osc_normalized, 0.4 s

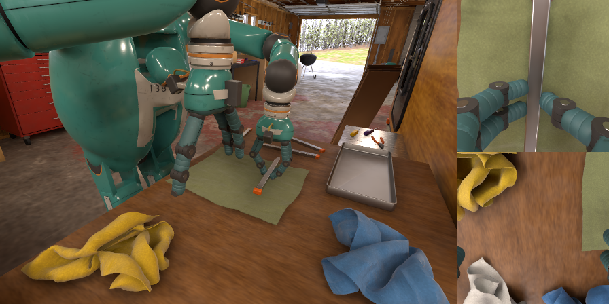R 453 -229 959, 0 0 -100, 0 100 0, 126, tips 0 -75 146, 12 74 147, -12 74 147. L 459 21 838, 0 -1 -100, -99 -14 0, 9, tips 0 14 145, 12 -11 147, -12 -12 146. Base. Camera 655 -511 1138, -47 78 -41, 85 53 3

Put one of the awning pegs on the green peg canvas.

[0.000, 0.000, 0.000, 0.000, 0.000, 0.000, -1.00, 0.000, 0.000, 0.000, 0.000, 0.000, 0.000, 0.000, 0.000, 0.000, 0.021, -0.064, -0.029, 0.003, -0.012, -0.156, 1.00, 0.000, 0.000, 0.000, 0.000, 0.000, 0.000, 0.000, 0.000, 0.000, 0.000, 0.000, 0.000]
